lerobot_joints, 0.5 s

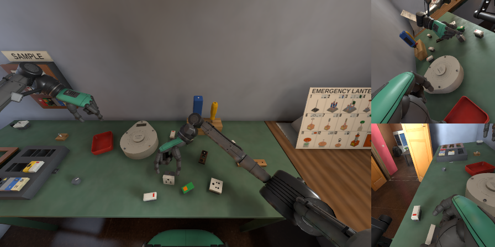R joints 44 12 -48 83 86 -91 -17, 345 70 78, -69 3 -73, 11 99 -6, 41, tips 15 8 125, 15 85 126, 6 44 74, -10 40 66, -22 40 59. L joints 71 54 -47 53 103 -99 -88, 533 412 175, -1 -1 -100, -9 100 -1, 43, tips 15 -7 125, 15 -87 126, 6 -44 74, -10 -40 66, -22 -39 59. Torso joints 260. Base. Head 0 38. Camera 133 0 537, 72 0 -70, 0 -100 0
{"right_j1.pos": 43.8, "right_j2.pos": 12.1, "right_j3.pos": -48.1, "right_j4.pos": 82.6, "right_j5.pos": 86.4, "right_j6.pos": -90.8, "right_j7.pos": -17.0, "right_grip.pos": 43, "right_thumb_x.pos": 14.9, "right_thumb_y.pos": 8.2, "right_thumb_z.pos": 124.7, "right_index_x.pos": 14.7, "right_index_y.pos": 84.5, "right_index_z.pos": 125.7, "right_middle_x.pos": 6.5, "right_middle_y.pos": 43.8, "right_middle_z.pos": 74.4, "right_ring_x.pos": -10.2, "right_ring_y.pos": 40.4, "right_ring_z.pos": 65.9, "right_little_x.pos": -21.7, "right_little_y.pos": 39.5, "right_little_z.pos": 59.1, "left_j1.pos": 71.1, "left_j2.pos": 54.0, "left_j3.pos": -47.3, "left_j4.pos": 52.7, "left_j5.pos": 103.3, "left_j6.pos": -98.6, "left_j7.pos": -87.7, "left_grip.pos": 45, "left_thumb_x.pos": 15.2, "left_thumb_y.pos": -6.8, "left_thumb_z.pos": 124.8, "left_index_x.pos": 15.3, "left_index_y.pos": -86.5, "left_index_z.pos": 125.8, "left_middle_x.pos": 6.2, "left_middle_y.pos": -43.8, "left_middle_z.pos": 74.2, "left_ring_x.pos": -9.9, "left_ring_y.pos": -40.0, "left_ring_z.pos": 65.8, "left_little_x.pos": -21.6, "left_little_y.pos": -39.1, "left_little_z.pos": 59.4, "t1.pos": 259.6, "forward.pos": 0.0, "left.pos": 0.0, "turn_left.pos": 0.0, "pan.pos": 0.1, "tilt.pos": 37.9}

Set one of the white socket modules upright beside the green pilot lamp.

{"right_j1.pos": 40.8, "right_j2.pos": 21.5, "right_j3.pos": -55.1, "right_j4.pos": 110.9, "right_j5.pos": 62.2, "right_j6.pos": -79.6, "right_j7.pos": -12.2, "right_grip.pos": 43, "right_thumb_x.pos": 14.9, "right_thumb_y.pos": 8.4, "right_thumb_z.pos": 124.7, "right_index_x.pos": 14.7, "right_index_y.pos": 84.7, "right_index_z.pos": 125.7, "right_middle_x.pos": 6.5, "right_middle_y.pos": 43.9, "right_middle_z.pos": 73.8, "right_ring_x.pos": -10.2, "right_ring_y.pos": 40.4, "right_ring_z.pos": 65.8, "right_little_x.pos": -21.4, "right_little_y.pos": 39.5, "right_little_z.pos": 58.5, "left_j1.pos": 71.1, "left_j2.pos": 54.0, "left_j3.pos": -47.3, "left_j4.pos": 52.6, "left_j5.pos": 103.3, "left_j6.pos": -98.6, "left_j7.pos": -87.7, "left_grip.pos": 45, "left_thumb_x.pos": 15.2, "left_thumb_y.pos": -6.9, "left_thumb_z.pos": 124.8, "left_index_x.pos": 15.3, "left_index_y.pos": -86.7, "left_index_z.pos": 125.9, "left_middle_x.pos": 6.2, "left_middle_y.pos": -43.7, "left_middle_z.pos": 74.3, "left_ring_x.pos": -9.9, "left_ring_y.pos": -40.0, "left_ring_z.pos": 65.9, "left_little_x.pos": -21.4, "left_little_y.pos": -39.1, "left_little_z.pos": 59.4, "t1.pos": 259.6, "forward.pos": 0.0, "left.pos": 0.1, "turn_left.pos": 0.0, "pan.pos": 0.0, "tilt.pos": 37.9}
